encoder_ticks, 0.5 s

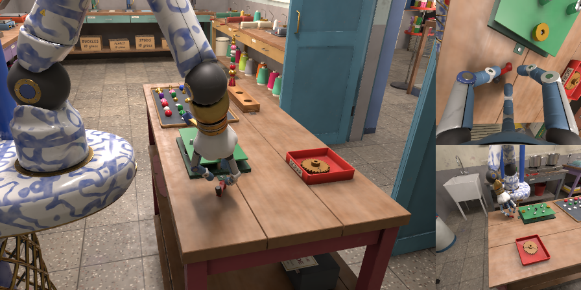R joints 14 23 -18 130 51 38 -69, 411 -93 902, 21 31 -93, 98 -12 19, 34, tips 0 -24 147, 23 13 146, -22 12 147. Torso joints 544. Base. Camera 219 -740 1300, 25 87 -44, 96 -27 2
2208,2307,1848,3529,2630,2482,1262,34,0,-24,147,23,13,146,-22,12,147,544,0,0,2048

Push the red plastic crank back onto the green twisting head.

2222,2371,1894,3517,2685,2447,1190,12,0,-12,145,12,7,145,-10,6,145,544,0,0,2048
